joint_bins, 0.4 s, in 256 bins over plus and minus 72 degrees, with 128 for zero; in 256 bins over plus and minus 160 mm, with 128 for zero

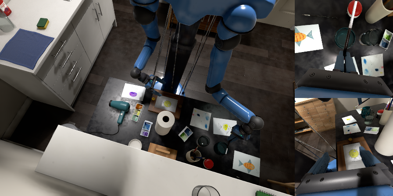R joints 1 -34 123 60 -94 87, 212 -25 153, -7 86 -50, 100 7 0, 94. L joints 55 9 101 19 -105 117, 376 517 133, 30 -13 -95, -24 -97 5, 8. Torso joints 713. Base. Camera 773 73 1244, -38 -14 -91, -38 93 2

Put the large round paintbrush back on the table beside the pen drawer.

128 128 128 128 128 128 255 128 142 102 108 135 142 0 128 128 128 128
